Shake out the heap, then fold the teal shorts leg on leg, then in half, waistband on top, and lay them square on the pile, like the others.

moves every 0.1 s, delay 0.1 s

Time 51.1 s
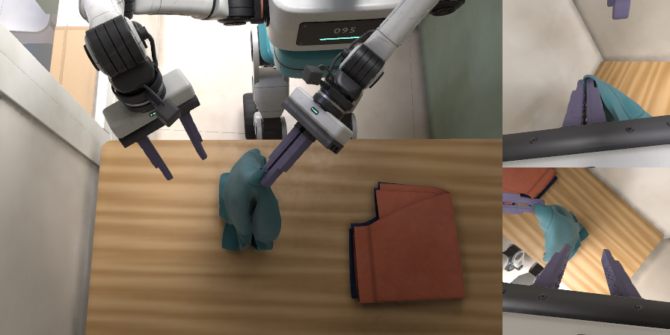C575 R472687303522591464415500447057e434675381 L507697297438542434447541575003e597646395

R499508498491500494500 L509478487493503486500
R499511498491500494500 L509478487492503485500e500502496
R499514498491500494500 L509479487492503485500
R499516498491499494500 L510478486492503486500
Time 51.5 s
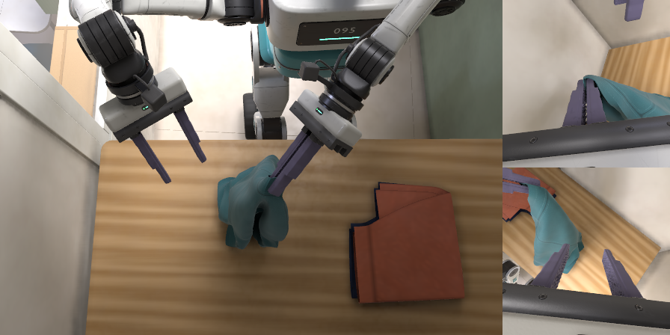C575 R472691302530582452415500447060e425686387 L511688291445548432463559572003e597647394

R499518498492500494500 L509478486492503486500e503503487
R500521498492500494500 L509478486493503486500
R501524498491500494500 L510478486493503486500e502506484
R501526499491500494500 L508478486492504486500e501507483
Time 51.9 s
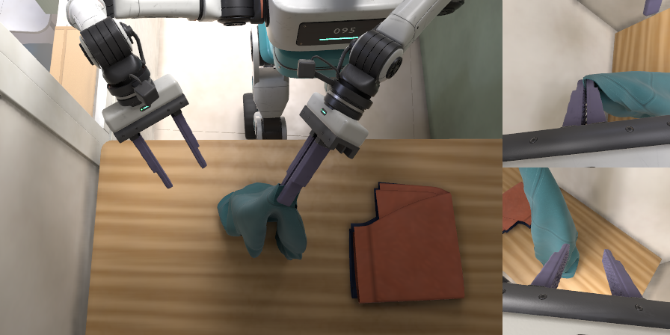C575 R472699301537572442415500447060e418700393 L515678285452552429480573566003e598649387

R500525499492500495500 L508478486492504486500e498507484
R500520499494499496500 L509478486492503485500e496508484
R501513499496499497500 L509478487492503485500e494509484
R501506500498500498500 L509477486492503486500e491510484
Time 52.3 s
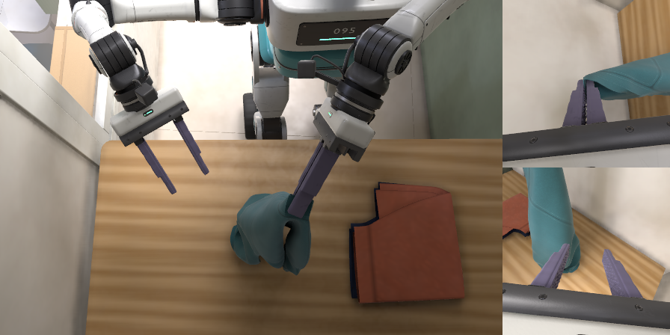C575 R472709301542563434415500447060e415712398 L519669279460553425502582558003e597653380

R500502500 L509478487493503487500e490511485
L507483490494502490500
L505489493496502493500
hold
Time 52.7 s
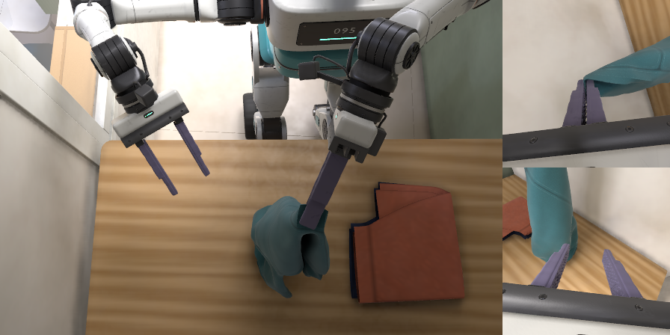C575 R472710301542561433415500447060e415713399 L522662274466553422517585551003e593656376

L500498500499500499500
hold
hold
hold
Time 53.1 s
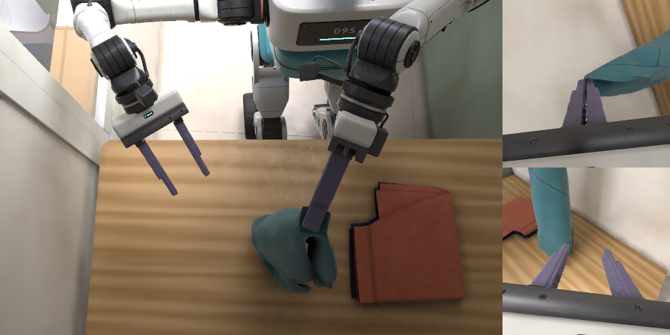C575 R472710301542562433415500447060e415713399 L523660274467553422521585549003e592657375

hold
hold
hold
hold
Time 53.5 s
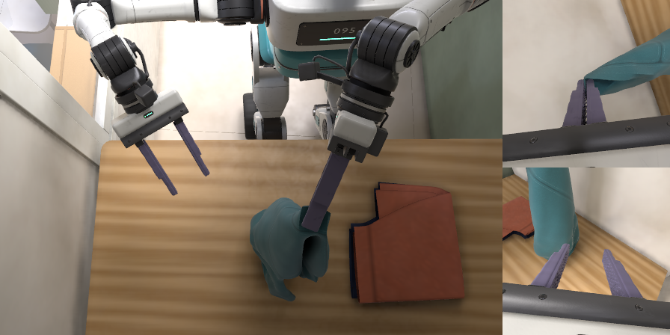C575 R472710301542562433415500447060e415713399 L523660274467553422521585549003e592657375

hold
hold
hold
hold
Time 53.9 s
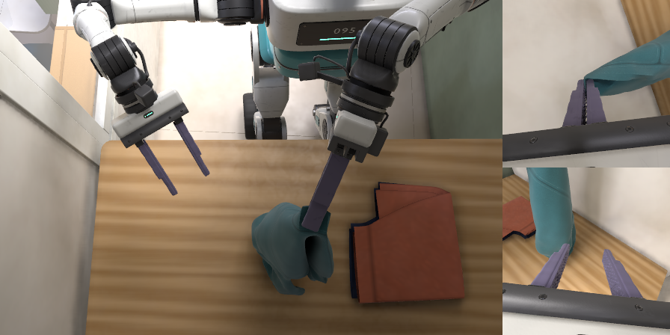C575 R472710301542562433415500447060e415713399 L523660273467553422520585549003e592657375

hold
hold
hold
hold
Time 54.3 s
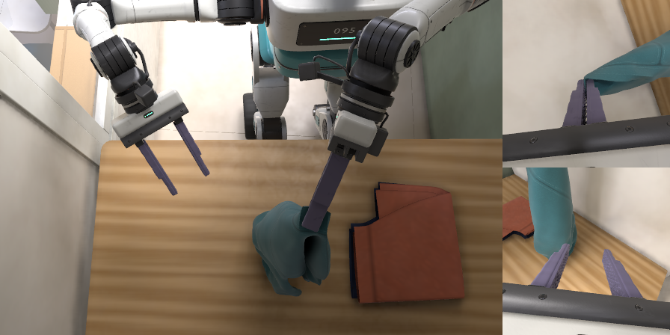C575 R472710301542562433415500447060e415713399 L523660273467553422520585549003e592657375

hold
hold
hold
hold
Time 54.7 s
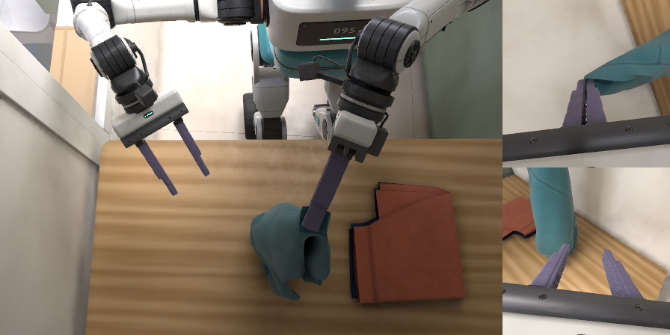C575 R472710301542562433415500447060e415713399 L523660273467553422520585549003e592657375

hold
hold
hold
hold
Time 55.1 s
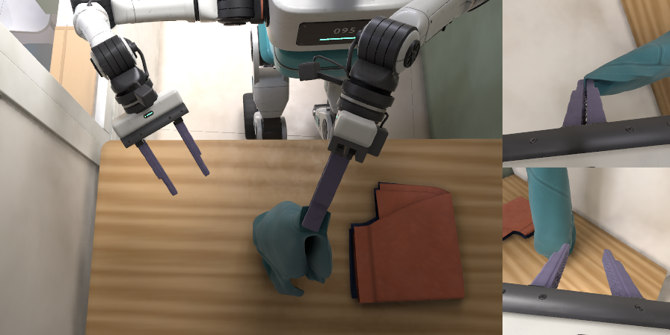C575 R472710301542562433415500447060e415713399 L523660273467553422520585549003e592657375

hold
hold
hold
hold
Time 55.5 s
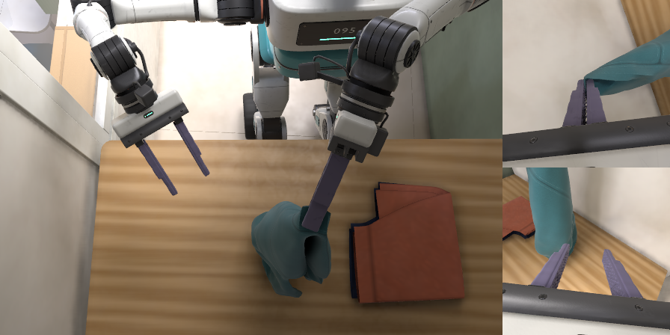C575 R472710301542562433415500447060e415713399 L523660273467553422520585549003e592657375

hold
hold
hold
hold
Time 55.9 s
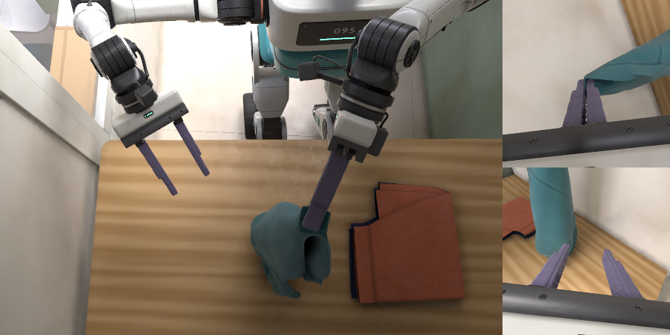C575 R472710301542562433415500447060e415713399 L523660273467553422520585549003e592657375

hold
hold
hold
hold
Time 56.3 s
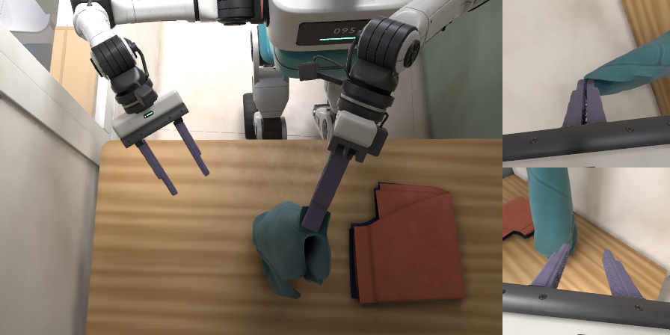C575 R472710301542562433415500447060e415713399 L523660273467553422520585549003e592657375

hold
hold
hold
hold
hold
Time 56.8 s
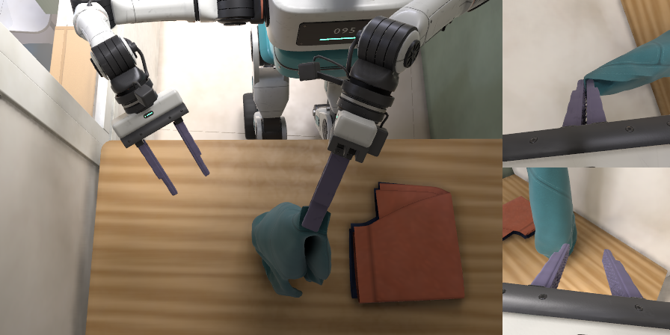C575 R472710301542562433415500447060e415713399 L523660273467553422520585549003e592657375

hold
hold
hold
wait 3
R501501500499497500500 L501495504499502500500
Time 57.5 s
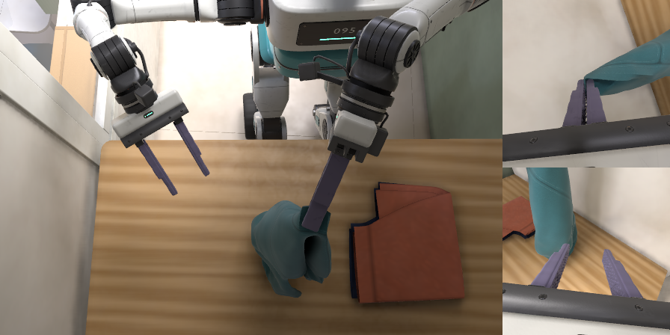C575 R472710301542562433415500447060e415713399 L523660273467553422520585549003e592657375

R501502500499494499500 L502490508499505501500
R502503499499492498500 L503484514498507502500
R504503499498489498500 L504482517498509502500
R505504499498488497500 L504482519497510502500
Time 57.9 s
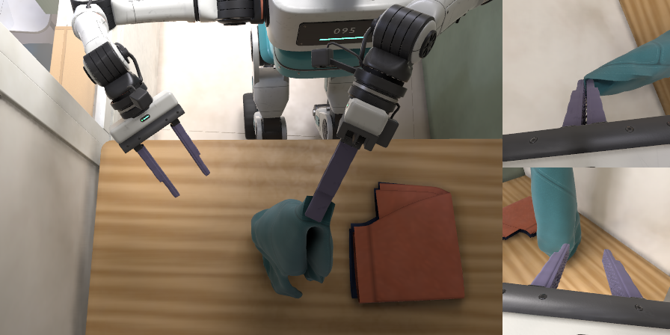C575 R473711300551559438423501437060e415714399 L524655279459550424523586545003e600653378

R505505499498488497500 L503484519497511502500
R505505499498488497500 L503484519497510502500
R506505500498488497500 L503485518498510502500
R506506500497488498500 L503488518498510502500
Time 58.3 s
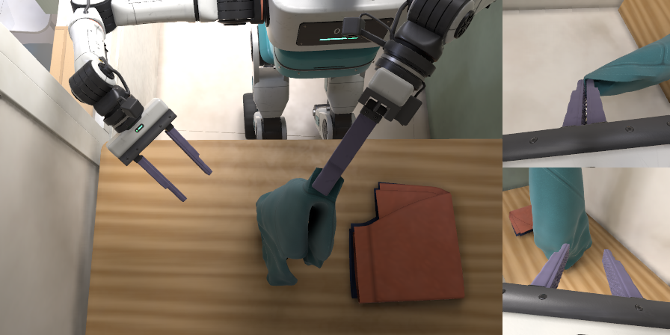C575 R475713300565555447436502423060e415714398 L525648287446546429527589537003e611651380

R506506500497488498500 L503490517497510502500
R506506500498488497500 L503491518497510502500
R506506501498488497500 L502492518498510502500
R507506501498488498500 L502494517498510502500
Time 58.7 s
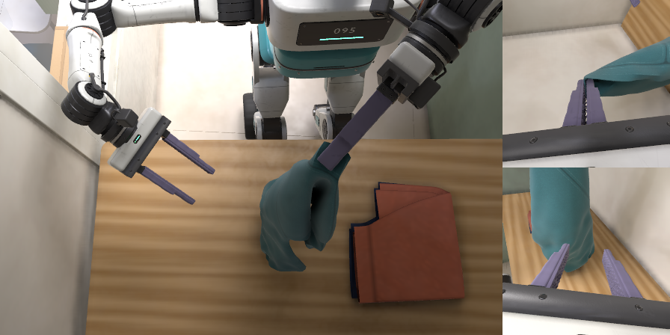C575 R478716300576550458451501413060e415713396 L527644295435542436529591529003e621652380

R507507501498488498500 L502495517497510502500
R507507501498488497500 L501497517498510502500
R507507501499488497500 L501499517499510500500
R507507501500488497500 L501501517500511498500
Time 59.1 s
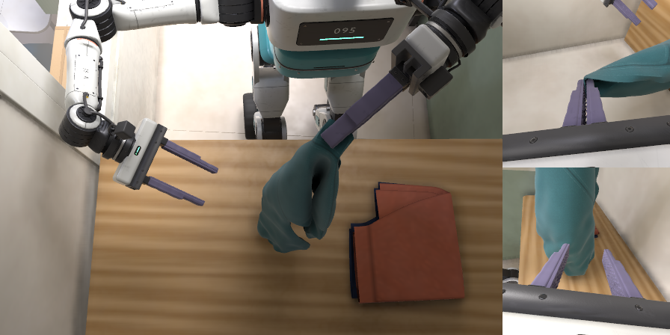C575 R481719300584546472468500405060e417710391 L527643302426539445532592522003e629654379

R508507502500488497500 L502502517501510498500
R509508502500488497500 L502504516502510498500
R510508502500487497500 L501506517501510497500
R510508501500488496500 L501507516501510497500
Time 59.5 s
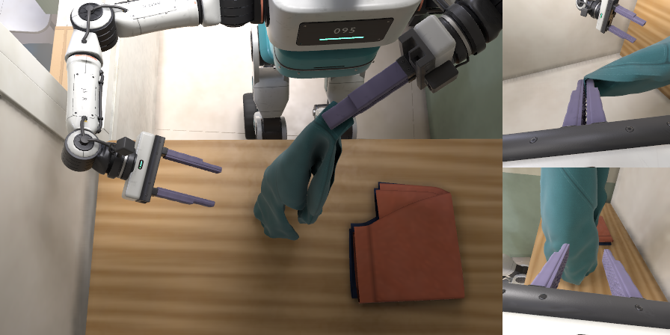C575 R485722301590542488487501401060e419707383 L528645309420542458538591519003e633657376

R511508502500488496500 L502508516501510497500
R512509503500488497500 L502510516502510497500
R512510502500488497500 L501512516502510497500
R512510502500488497500 L501513516501510497500e504505496
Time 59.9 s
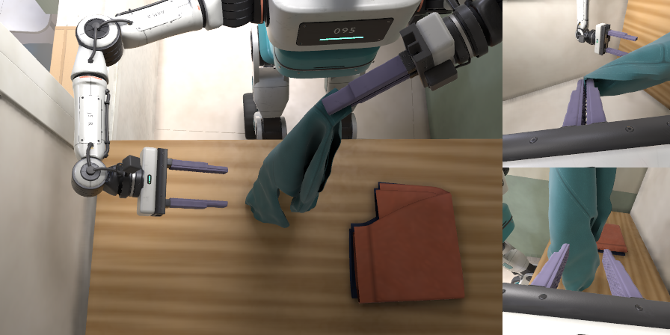C575 R490726302593537505505502400060e424706373 L529649316417547471545588514003e635660372

R513510502500488497500e514498477 L501514516501510497500e504505496
R514509503500488497500e515499477 L501515516501510497500e504506493
R513509503500488497500e516502477 L501516515502510497500e504507492
R511509502500490497500e514503482 L501514512501508497500
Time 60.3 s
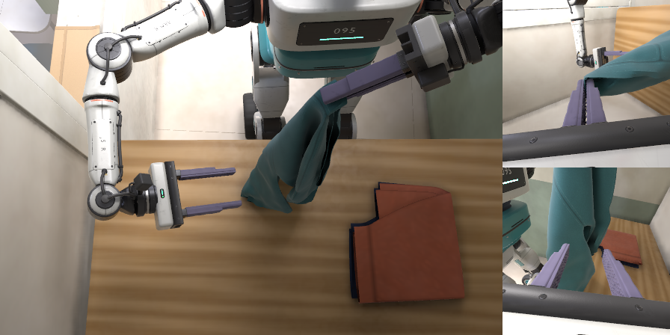C575 R495731303592533523524501403060e430706363 L529656323416551484550586509003e637663370

R508506501500493498500 L500511509501506498500
R504503501500497499500 L500505505
L500501502500501500500
hold
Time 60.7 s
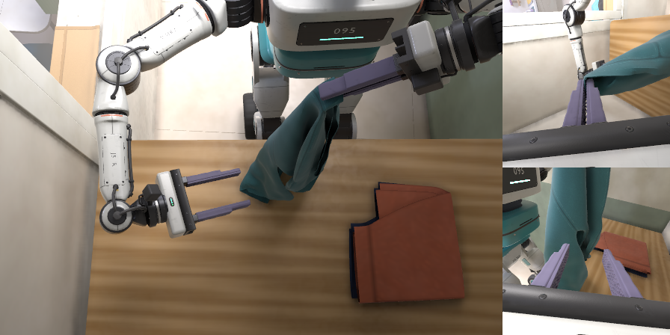C575 R498732303591531528530500404060e433707359 L529659325416553489552585507003e638664369

hold
hold
hold
hold
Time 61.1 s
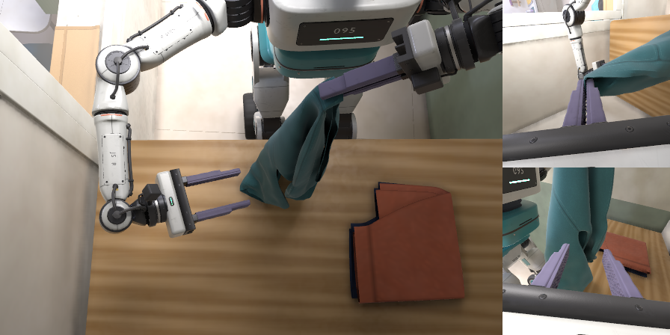C575 R497732303591531528529500404060e433707359 L529659325416553489553585507003e638664369

hold
hold
hold
hold
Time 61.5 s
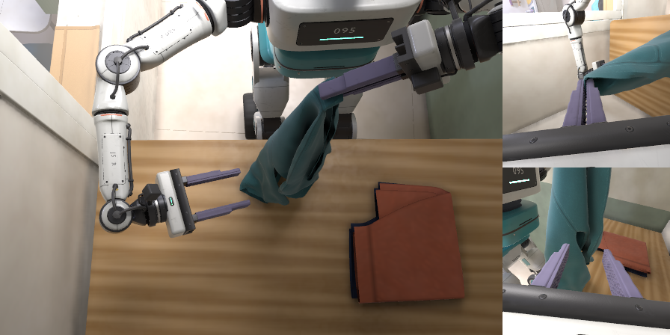C575 R497732303591531528529500404060e433707359 L529659325416553489553585507003e638664369

hold
hold
hold
hold
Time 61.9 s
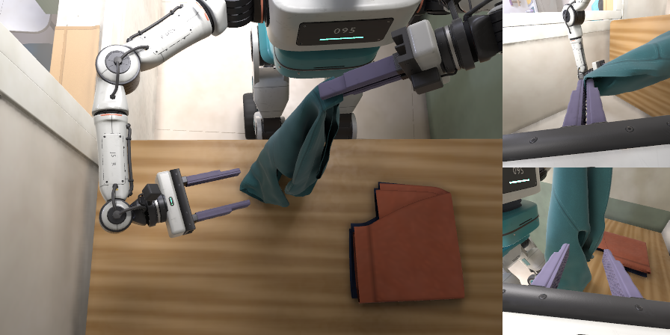C575 R497732303591531528529500404060e433707360 L529659325416553489553585507003e638664369

hold
hold
hold
hold
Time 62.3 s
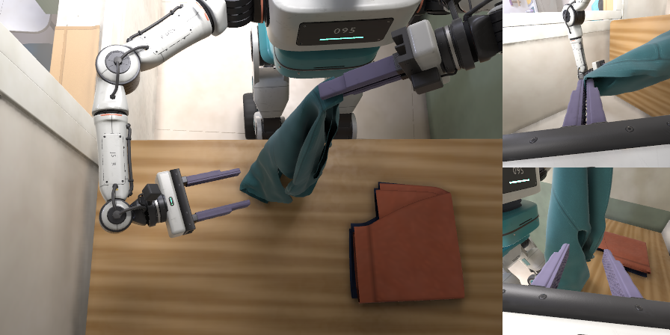C575 R497732303591531528529500404060e433707360 L529659325416553489553585507003e638664369

hold
hold
hold
hold
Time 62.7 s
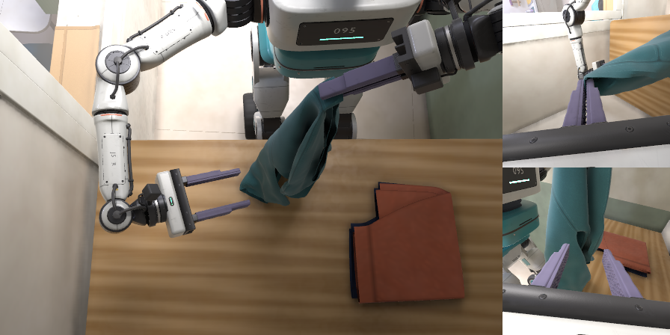C575 R497732303591531528529500404060e433707360 L529659325416553489553585507003e638664369

hold
hold
hold
hold
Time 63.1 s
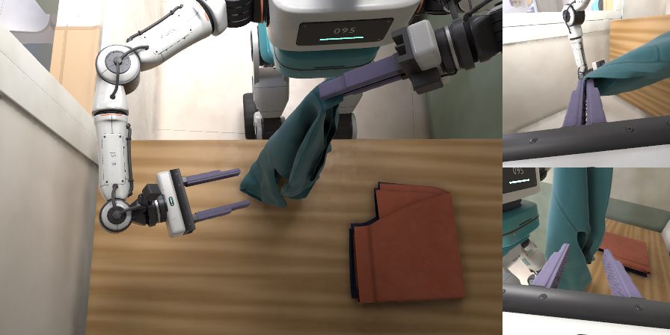C575 R497732303591531528529500404060e433707360 L529659325416553489553585507003e638664369

hold
hold
hold
hold
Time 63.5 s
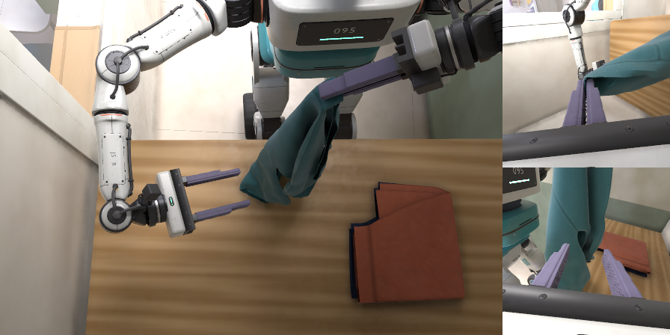C575 R497732303591531528529500404060e433707359 L529659325416553489553585507003e638664369

hold
hold
hold
hold
